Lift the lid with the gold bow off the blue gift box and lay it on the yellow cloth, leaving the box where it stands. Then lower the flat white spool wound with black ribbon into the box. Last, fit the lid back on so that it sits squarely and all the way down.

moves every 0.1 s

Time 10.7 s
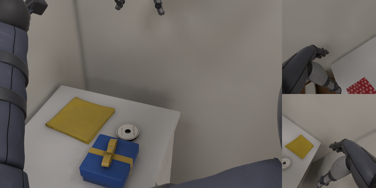C539 R499588447500600500405500532096t515488623i521606624m504606625r487607622l472604602e598564453 L431594356500600500595500468096t515512623i521394624m504394625r487393622l472396602e471570272

hold
hold
Ri501500500r500489501l500498501
Ri502500500m501500500r500458494l502476507
Rm502500500r502437467l506446496
Rm502500500r503451448l507440468
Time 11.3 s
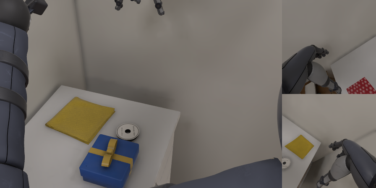C539 R499588447500600500405500532096t515488623i523605624m505606625r489548601l476560605e598563453 L431594356500600500595500468096t515512623i521394624m504394625r487393622l472396602e471570272

Ri501500500r502479458l505464455
Rl501490466
Rl500501485
Rr500500498
R500503500r500500498l500501497 L500503500
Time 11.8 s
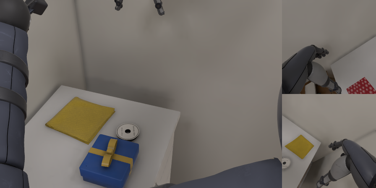C539 R499588447500600500405500532096t515488623i524605624m506606625r490539569l478539561e598564453 L431594356500600500595500468096t515512623i521394624m504394625r487393622l472396602e471570272

R500509500r500500498e500509500 L500509500e500509500
R500518500r500500498e500518500 L500518500e500518500
R500523500e500522500 L500523500e500522500
R500524500r500501499l501500500e501522499 L500524500e501523499
R500522500r500501499e500521500 L500522500e501521500
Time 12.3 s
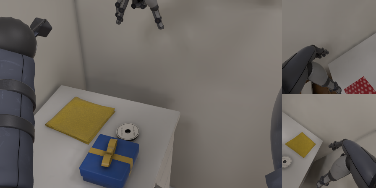C539 R499598447500600500405500532096t515488623i524605624m506606625r490539567l478539559e598573452 L431605356500600500595500468096t515512623i521394624m504394625r487393622l472396602e471579272

R500517499e499519501 L500517499e499519500
R500509500e498514502 L500510499e498514501
R500502500
hold
hold
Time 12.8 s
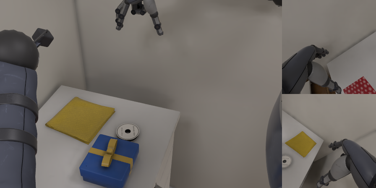C539 R499603447500600500405500532096t515488623i524605624m506606625r490540567l479539560e598578453 L431609356500600500595500468096t515512623i521394624m504394625r487393622l472396602e471585272

hold
hold
R497507491t500508501i500489501m500492500 L500500500
R494514481500499500500t500512501i500485501m500488500
R490521471500498500500t500513501i500487500m500488500
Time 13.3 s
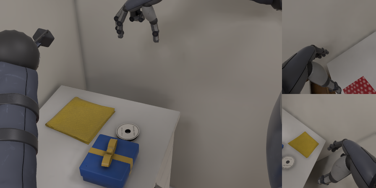C539 R497607442500600500405500532082t515498624i524592626m506597625r490540567l479539560e596581452 L431609356500600500595500468096t515512623i521394624m504394625r487393622l472396602e471585272

R488526463500497500500t500512500i500489500m500488500e483527489
R486529458500497500500t500513500i500488500m500488500e480532485
R486530457500497500500t500512500i500488500m500488500e480532482
R487531457500497500500t500512500i500489500m500488500e480531480
R487530457500497500500t500510500i500495500m500489500e481530479
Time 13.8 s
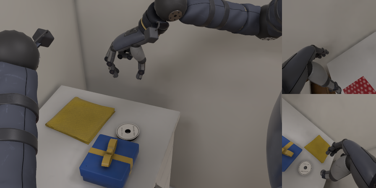C539 R490624418501600500403501526045t515516624i524575625m506578625r490540567l479539560e585597444 L431609356500600500595500468096t515512623i521394624m504394625r487393622l472396602e471585272

R486530458500497501500t500502500i500496500m500495500e481528477
R486530458500497501500t500502500m500497500e482527475
R487530458500498500500t500502500i500498500m500498500e483525473
R487529459500498500500t501514498i499493499m500492498r500500497l500500498e481515482
R488526463500497500500t500504499i500498499m500498499r500500499l500499500e474491507
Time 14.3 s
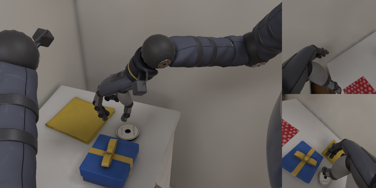C539 R482640395500600500402500521028t516526624i523569625m506569624r490540565l479539558e575610431 L431609356500600500595500468096t515512623i521394624m504394625r487393622l472396602e471585272

R489522468t500498500i500502500m500502500l500500501e464470526
R491521475499498500500r500500501l500500501e460461527
R495522483e463461523
R498520492e468464517
R500512498e482478509
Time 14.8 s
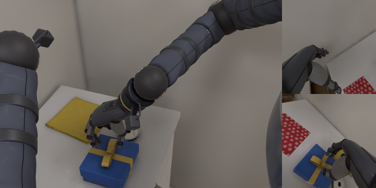C539 R479651384500600500402500519036t515521624i523572625m506572625r490540566l479539560e555592442 L431610356500600500595500468096t515512623i521394624m504394625r487393622l472396602e471585272

R501504501500500500500e495492503
hold
R501499500
R500501499e497497501
R500509499e485483504
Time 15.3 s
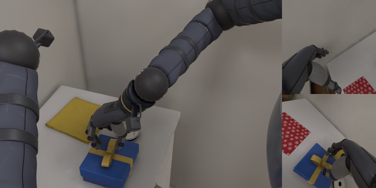C539 R479652385500600500402500519036t515521624i523572625m506572625r490540566l479539560e553589443 L431609356500600500595500468096t515512623i521394624m504394625r487393622l472396602e471585272

R499516498t500505500i500496500m500496500e469466505
R499516496499500500500e456453501
R500513502t500505500i500496500m500496500e455449496
R501507507501500499500t500504500i500496500m500496500e473468495
R501502504t500503500i500496500m500496500e490488497
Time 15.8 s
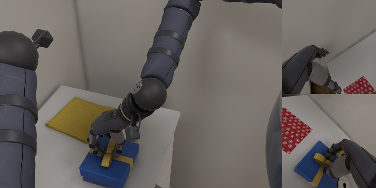C539 R479659385500600500402500518024t515528624i523566625m506567625r490540566l479539560e535569443 L431610356500600500595500468096t515512623i521394624m504394625r487393622l472396602e471585272

Rt500503500i500496500m500496500e497497499
Rt500504500i500495500m500496500
Ri500495500m500496500
Rt500504500i500495500m500496500
Rt500499500i500499500m500496500
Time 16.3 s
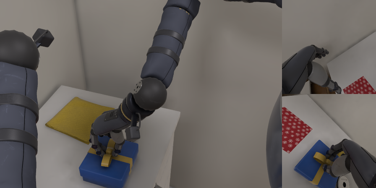C539 R479659385500600500402500518015t515531624i524561626m506561625r490540566l479539560e534568443 L431609356500600500595500468096t515512623i521394624m504394625r487393622l472396602e471585272

Ri500501500m500498500
Rt500505498i500497499m500499499
Rt501511498i499495499m500498499r500501498l500500498
R500499500t501513497i499494498m500496498r500500497l501500497
R500491500r500500497e499492502
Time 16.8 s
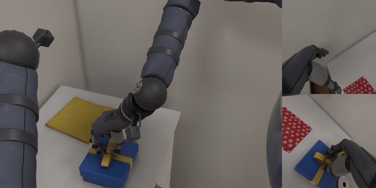C539 R479658385500600500402500518013t515533624i523560625m506560625r490540564l479539557e534568443 L431609356500600500595500468096t515512623i521394624m504394625r487393622l472396602e471585272

R500481501i499493498m500495498r500500497l501501497e500486504
R499472502r500500497e502482506
R496471507500501500500r500500497l500500498e505481508
R488481521500502500500r500500497l500500498e508482509
R481493534500502500500e510485509
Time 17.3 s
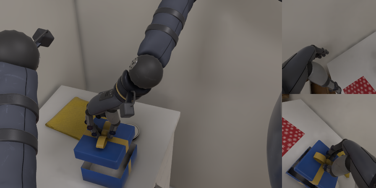C539 R475646392500600500402500520013t515532624i524560626m506560625r490540559l479540554e536559446 L431609356500600500595500468096t515512623i521394624m504394625r487393622l472396602e471585272

R477500541500502500500r500501497l500501498
R476503544500503500500
R475503545500503500500
R475503545500503500500r500501499l500501499
R476503544
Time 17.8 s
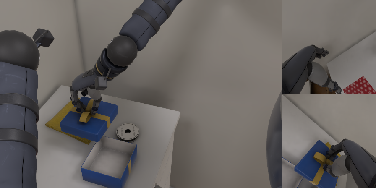C539 R463648414501600500403501525013t515532624i524560626m506560625r490541557l478541552e539555449 L431609356500600500595500468096t515512623i521394624m504394625r487393622l472396602e471585272

R476504543500502501500
R476508542500503501500r499502499
R479515537500503500500e493512494
R488526522 L500500500
R496533508
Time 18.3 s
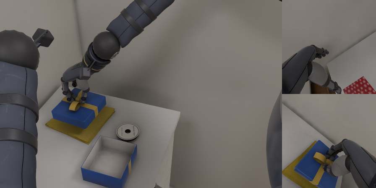C539 R451658434501600499404501528013t515532624i524560626m506560625r490543556l478542551e536559447 L431609356500600500595500468096t515512623i521394624m504394625r487393622l472396602e471584272

R500527501
R501516499
R501507499
hold
R500500500
hold
Rt501508498i499495499m500497499
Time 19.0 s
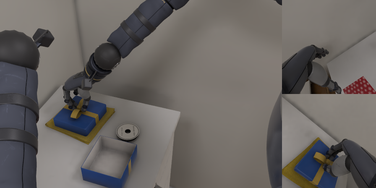C539 R451664434500600500404500529013t515532624i524559626m506560625r490543556l478542551e535565444 L431609356500600500595500468096t515512623i521394624m504394625r487393622l472396602e471585272

Rt500502500i500499500m500499500
Rt500499500i500501500m500501500
Rt500498500i500502500m500502500
Rt500497500i500504500m500504500
Rt500496500i500506500m500505500
Rt500495500i500507500m500506500r500499502l500500503
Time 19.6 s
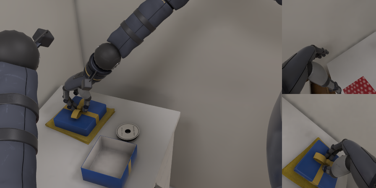C539 R451664434500600500404500529023t515527625i524565626m507565625r490543556l478542551e535565444 L431609356500600500595500468096t515512623i521394624m504394625r487393622l472396602e471585272

Rr500498506l500499504
Rr500499504l501497504
Rr500499506l501498504
Rr500499505l500500503
Rr500498503l500500503
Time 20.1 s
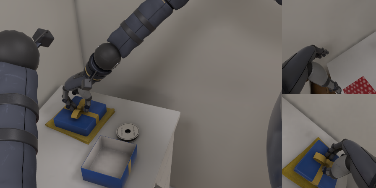C539 R451664434500600500404500529029t515525625i524569626m507568625r490540564l478540558e535565444 L431609356500600500595500468096t515512623i521394624m504394625r487393622l472396602e471585272

R500498500t500496500i500504500m500504500r500500502
R500488500t500488500i500512500m500513500r500500501
R502479499t500480500i500519500m500520500l501500501
R510476495500497500500t500476500i500524499m500524500
R521479490500492500500t500482499m500517500
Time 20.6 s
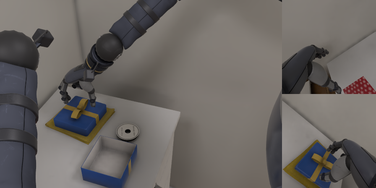C539 R454655433500600500403500525077t515501625i524593626m507593626r490540566l479539560e538560447 L431609356500600500595500468096t515512623i521394624m504394625r487393622l472396602e471585272

R535492485500487500500
R546504480500483500500e536504517
R550509477500482500500t500499500e542510516
R550511477499482500500e540512512
R548514478499482500500e537514508
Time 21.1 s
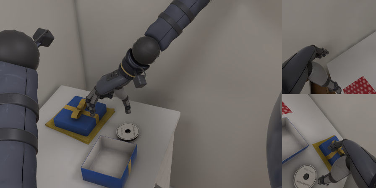C539 R480658421500600500400500493088t515495624i524598625m507598625r490540566l479539560e557561456 L431609356500600500595500468096t515512623i521394624m504394625r487393622l472396602e471585272

R542517481500484500500e532517504
R526521488500490499500e519520499
R511522495e507519496
R502514498
hold
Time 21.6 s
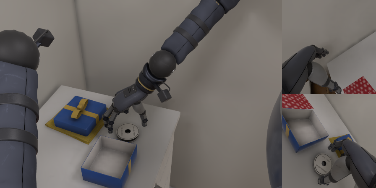C539 R489667417500600500402500481088t515495624i524598625m507598625r490540566l479539560e567570456 L431609356500600500595500468096t515512623i521394624m504394625r487393622l472396602e471585272

hold
hold
R501507501
R501515501t500505500i500495500m500496500e503514496
R500516500t500506500i500494500m500495500e504517495
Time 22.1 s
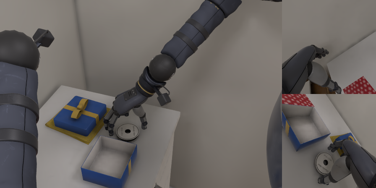C539 R490671417501600500402501481082t515498624i524595625m507596625r490540566l479539560e567573455 L431609356500600500595500468096t515512623i521394624m504394625r487393622l472396602e471585272

R500512500t500505500i500494500m500495500
R500506500t500505500i500494500m500495500
Rt500505500i500494500m500495500e503504499
Rt500505500i500494500m500495500
Rt500505500i500494500m500495500
